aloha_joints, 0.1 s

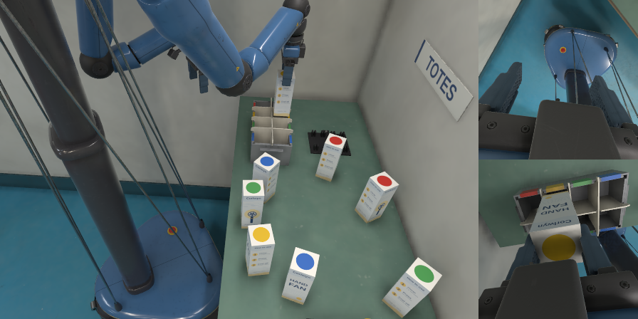R joints -28 30 81 0 -112 58, 543 30 259, 0 0 -100, -50 -87 0, 55. L joints 0 -21 132 0 -111 0, 295 215 199, 0 0 -100, 0 -100 0, 94. Torso joints 831. Base. Camera -41 -747 806, 34 63 -70, 89 -45 3
[-0.001, -0.365, 2.304, 0.002, -1.939, -0.001, 1.00, -0.490, 0.530, 1.417, -0.003, -1.950, 1.010, 0.58, 0.831, 0.000, 0.000, 0.000]

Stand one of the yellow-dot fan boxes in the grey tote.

[-0.001, -0.365, 2.304, 0.002, -1.939, 0.000, 1.00, -0.491, 0.530, 1.409, -0.003, -1.942, 1.012, 0.52, 0.831, 0.000, 0.000, 0.000]
